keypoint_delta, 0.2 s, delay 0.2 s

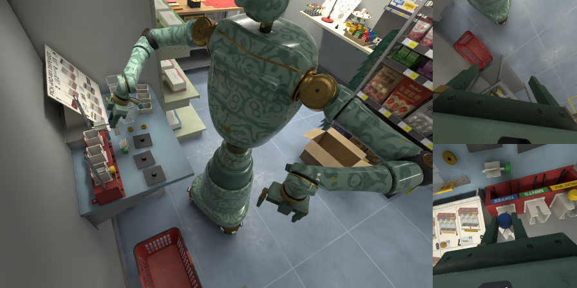R -397 721 678, -44 87 -23, 46 0 -89, 28. L 269 655 274, -1 100 0, 92 1 -39, 110. Base. Camera 1680, 8 77 63, 99 -10 0

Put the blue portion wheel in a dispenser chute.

R460506480502498491493498508 L500500500
